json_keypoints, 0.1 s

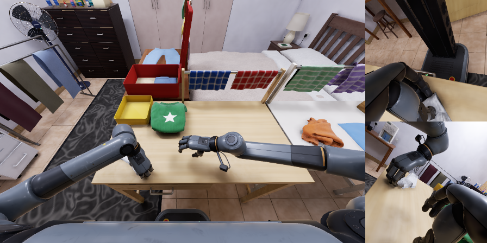R 396 -26 851, 10 35 -93, 29 88 37, 49, tips 16 14 123, 27 80 125, 6 80 125, -16 80 121. L 332 202 800, 15 24 -96, 66 70 28, 18, tips 17 -31 123, 25 -64 124, 6 -65 124, -14 -64 121. Base. Head 0 50. Camera 127 -1 1399, 64 0 -77, 0 -100 0
{"right": {"points": [384.0, -67.9, 963.2, 385.9, -56.3, 838.8, 406.2, 4.9, 864.2], "thumb": [16.3, 14.2, 123.3], "index": [26.6, 80.0, 124.5], "middle": [5.6, 80.2, 124.6], "ring": [-15.5, 79.8, 121.2]}, "left": {"points": [314.0, 173.1, 915.1, 344.6, 214.7, 805.2, 319.9, 188.5, 794.7], "thumb": [17.1, -30.6, 123.4], "index": [25.0, -63.9, 124.5], "middle": [5.6, -65.4, 124.3], "ring": [-14.1, -63.8, 121.1]}, "base": [0.0, 0.0, 0.000], "head": [-0.001, 0.872]}

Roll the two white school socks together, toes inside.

{"right": {"points": [384.3, -67.7, 963.1, 386.0, -56.3, 838.6, 406.5, 5.3, 864.1], "thumb": [16.4, 14.8, 123.3], "index": [26.4, 79.8, 124.5], "middle": [5.6, 79.9, 124.5], "ring": [-15.4, 79.4, 121.3]}, "left": {"points": [313.8, 173.4, 913.0, 344.5, 214.7, 803.6, 324.9, 193.9, 794.3], "thumb": [17.2, -37.3, 121.9], "index": [24.5, -59.6, 123.6], "middle": [5.6, -62.6, 124.4], "ring": [-14.1, -60.5, 121.1]}, "base": [0.0, 0.2, 0.000]}
